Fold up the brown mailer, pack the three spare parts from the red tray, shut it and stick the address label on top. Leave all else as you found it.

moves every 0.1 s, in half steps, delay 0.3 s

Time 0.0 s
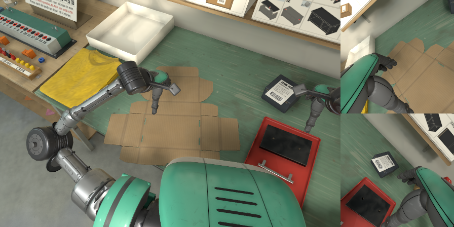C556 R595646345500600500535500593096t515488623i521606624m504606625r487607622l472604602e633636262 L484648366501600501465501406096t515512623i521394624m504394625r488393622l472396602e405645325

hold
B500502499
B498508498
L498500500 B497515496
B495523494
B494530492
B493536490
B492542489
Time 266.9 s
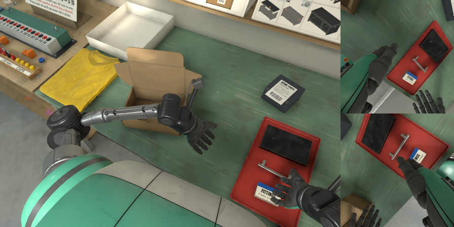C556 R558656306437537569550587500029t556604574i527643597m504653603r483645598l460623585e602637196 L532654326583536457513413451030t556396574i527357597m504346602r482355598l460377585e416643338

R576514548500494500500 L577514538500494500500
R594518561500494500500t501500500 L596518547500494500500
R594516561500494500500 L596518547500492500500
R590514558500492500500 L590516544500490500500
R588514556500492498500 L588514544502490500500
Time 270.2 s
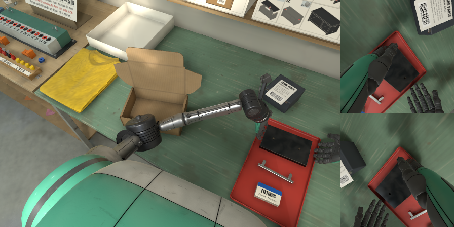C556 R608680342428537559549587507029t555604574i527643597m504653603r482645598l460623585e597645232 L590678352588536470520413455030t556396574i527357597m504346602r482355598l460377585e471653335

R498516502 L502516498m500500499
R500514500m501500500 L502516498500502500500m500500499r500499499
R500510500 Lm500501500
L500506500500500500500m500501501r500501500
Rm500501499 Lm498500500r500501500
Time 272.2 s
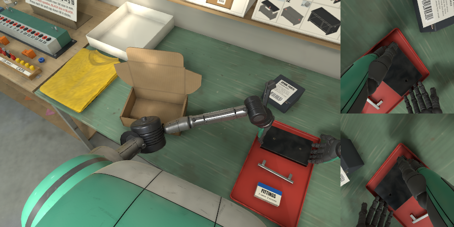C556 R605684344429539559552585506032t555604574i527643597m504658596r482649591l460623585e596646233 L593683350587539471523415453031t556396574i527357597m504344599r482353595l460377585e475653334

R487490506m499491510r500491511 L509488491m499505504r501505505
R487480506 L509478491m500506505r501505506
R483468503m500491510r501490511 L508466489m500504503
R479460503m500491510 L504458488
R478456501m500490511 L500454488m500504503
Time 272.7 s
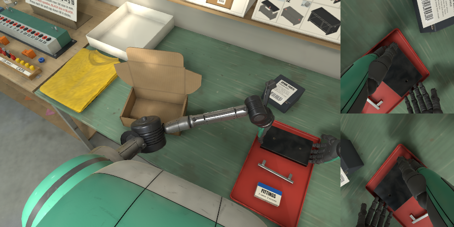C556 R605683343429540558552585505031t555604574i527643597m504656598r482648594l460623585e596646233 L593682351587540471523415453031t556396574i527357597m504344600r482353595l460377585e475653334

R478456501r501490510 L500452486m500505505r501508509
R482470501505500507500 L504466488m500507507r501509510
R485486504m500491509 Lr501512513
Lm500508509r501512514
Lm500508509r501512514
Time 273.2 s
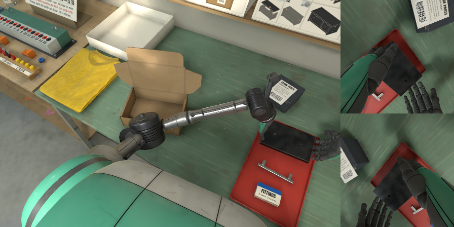C556 R604674343430540559552585505030t555604574i527643597m504654602r482645597l460623585e598644232 L591672349587540471523415453032t556396574i527357597m504342594r482350591l460377585e474650336

Rr500491509 Lm500508510r502513514
Lm500508510
R481494503m499491509 L506490489497504491500m501508511r502513514
R459478492503500509500 L485474477495506491500m501508510r502513514
R434460480505502509500e510500463 L463458466495506491500r501513514
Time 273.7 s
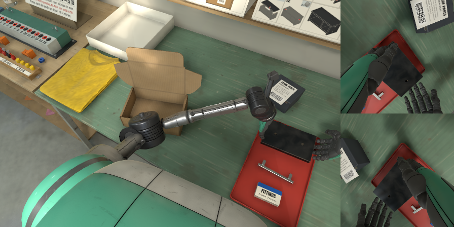C556 R604673342430540559553585505030t555604574i527643597m505653602r483645597l460623585e598643231 L591672350587540471524415453031t556396574i527357597m504344597r482352594l460377585e474650336

R421452474505502509500m499491509 L450450458495508491500m500509510
R417452471505502509500 L448448456495508491500m500509510r501512512e447504514
R416460469505504509500 L446458455495508491500m500509511e445504514
R416466469505504509500m499491510 L444466457495510491500m500510511
R410478468505502509500 L440476454495510491500r501513512
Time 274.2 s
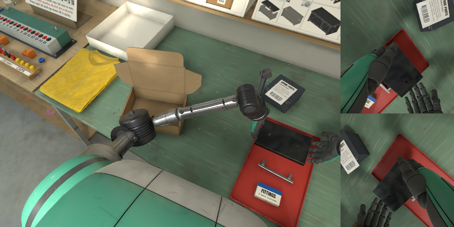C556 R592664336433540562553585503030t555604574i527643597m505654601r483645597l460623585e601642222 L579663343586541468522415452030t556396574i527357597m504345600r483354596l460377585e464650340

R406488465505502509500 L437484452493510491500m500511511r500513512
R403492463507504509500m499491510r500490511 L433490449493512491500m500510509r500513512
R403492461506504511500m499491510 L433490449m500508508
R405492461506504511500m499491510 L433490449493510491500m500509509
R410492466505502509500r500488512e498506486 L439492450493512491500e426498493
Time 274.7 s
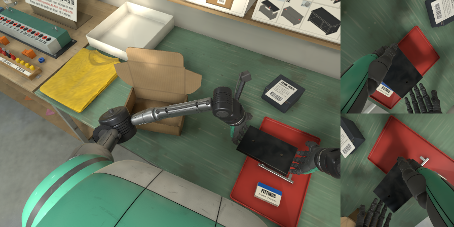C556 R574660326437541565554584499030t555604574i527643597m504655601r482646596l460623585e602642215 L562659335584541463520415451029t556396574i527357597m504347602r483356598l460377585e451651342

R438494482505500509500m500490510 L465494464m500509509
R468496497 Lr501512511
L510496487r501511511
Rm500488512 Lm501508509
Rr501488512
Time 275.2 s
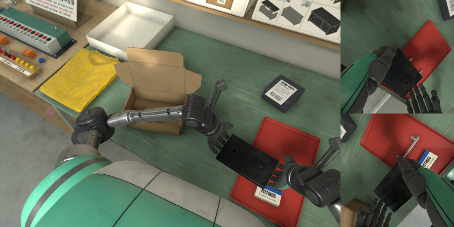C556 R557659317440541568554584497031t555604574i527643597m504655600r482646596l460623585e601643210 L545658326582541459517415450029t556396574i527357597m504347602r482356598l460377585e434650341

Rm500487512r501487512 Lm501509509
hold
Rr501488512
Rm500487512r501488511 Lr500513512
Lm500510510 B500501501
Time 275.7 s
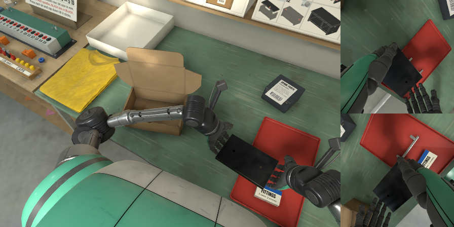C556 R557659317439541568553584497030t555604574i527643597m504653602r482645598l460623585e602643210 L545658326581541458517415450030t556396574i527357597m504346601r483354597l460377585e433650341

Rm500487513 B500506508
Rm500487513 Lr500513513 B498516522
Rr500488511 Lm501510510 B496527537
Rm500488511 B495537551
Rm500489511r500488511 Lm501511511r501514513 B494544561
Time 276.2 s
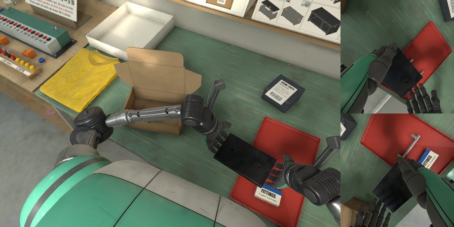C556 R555659319438541567553585498029t555604574i527643597m505653602r483644598l460623585e601643212 L543658328582541460518416450030t556396574i527357597m504346601r482355597l460377585e432650341

B492548568
B492550570
Lm501511511 B492549569
Rr500488512 B493545564
B494539554
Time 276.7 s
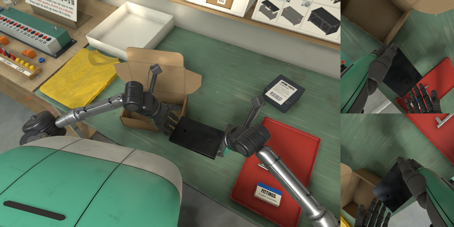C556 R509659345424541550552585510030t555604574i527643597m505653602r483644598l460623585e580643253 L495658351589541481530415456030t556396574i527357597m504346601r482355597l460377585e383650336

Rr500489511 B496531542
Lm501511511 B498520528
Rm499488511
hold
Lr500514513
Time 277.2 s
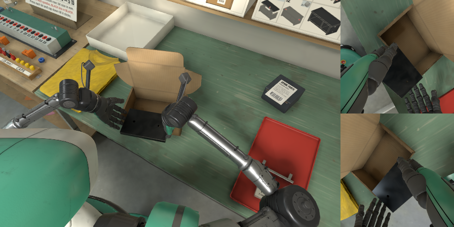C556 R471659357416542535550584520030t555604574i527643597m505653602r483645598l460623585e558643279 L456658360591541498537415462030t556396574i527357597m504346601r482355597l460377585e350650325

Rr500489511
Lm501511511
hold
Rr500489511 L515496494
Rr500490510
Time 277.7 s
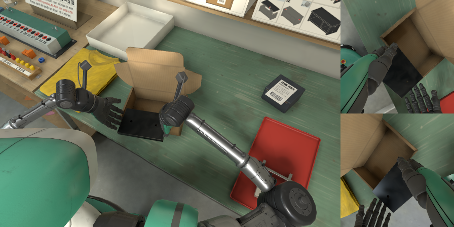C556 R472659357416541535550584520030t555604574i527643597m504653602r482645598l460623585e558643279 L457658360591541498537415462030t556396574i527357597m504347602r482355597l460377585e350650325

Lm501511511
hold
hold
R491498535 L524498528
R501500571m500488512 L535500564
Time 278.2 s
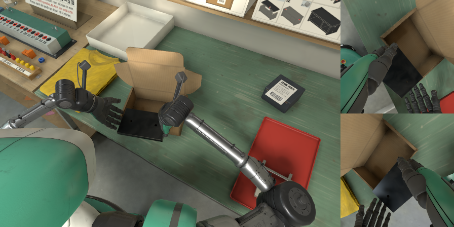C556 R472659357416541535550584520030t555604574i527643597m504654601r482645597l460623585e558643279 L457658360591541498537415462030t556396574i527357597m504347602r482355597l460377585e350650325

R507502588 L540502581
R507502586502500512500r500490509 L540502579
R504504580 L539504573m500511512
R501508571504500511500r501489510 L535510564500502490500
R494524552 L529524545
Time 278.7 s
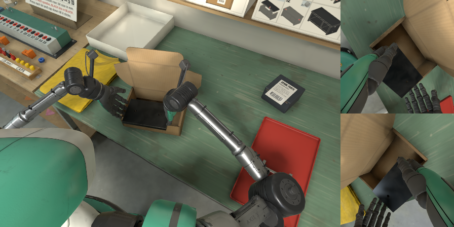C556 R476660371416541535549585520030t555604574i527643597m504654601r482645597l460623585e555643285 L461658374591541497537415462030t556396574i527357597m504347602r482355598l460377585e356650329

R489540533m501487513r501489511 L525538524500502488500m501514513r501513512
R485550516r500488511 L521548507m501515513
R483552505r500488512e496522489 L519552497m501514513
R480554499 L518554491m501510509
R480552499m500486513 L518552491r500511511e497522483
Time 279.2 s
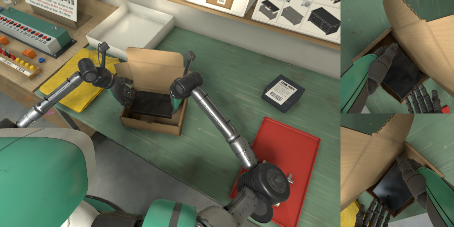C556 R480667385416541536550585520030t555604574i527643597m505654601r483645597l460623585e549645291 L464666388591541497537415462029t556396574i527357597m504347603r482356598l460377585e364651332

R480542501 L517540493r500511510
R480530501 L517528493
R478522499 L518522491m501510510
R478520499 L518520491r501511511
R480510499m499488512r499489510 L517510493
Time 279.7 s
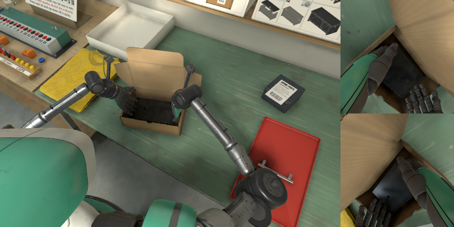C556 R480681385416541536550584520029t555604574i527643597m505653603r483644598l460623585e548650289 L464679389591541497537415462029t556396574i527357597m504347602r482356598l460377585e364655329

hold
R480498501r499490510 L517498493
hold
Rm500489511
hold
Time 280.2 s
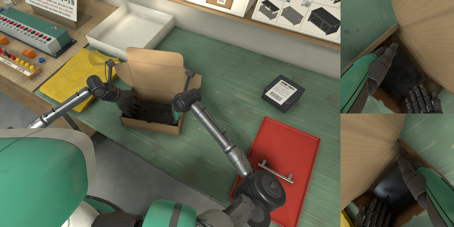C556 R480685385416541536550584520029t555604574i527643597m504653603r482644598l460623585e548651288 L464683388591541497537415462030t556396574i527357597m504346601r482355597l460377585e364657328

R480496499502498510500m500489511r500490510 Lm501511511r500512511
R484498500500498502500m500489511 L513498494501502496500
R488500498499498496500m500489510 L509500495503504505500
R492502499499498492500m500490510 L507500497502504510500
R496500497498500490500m500490509r500492508 L502496498502502510500m501507507
R498480498499500494500r501492507 L502478498501500504500m501506506
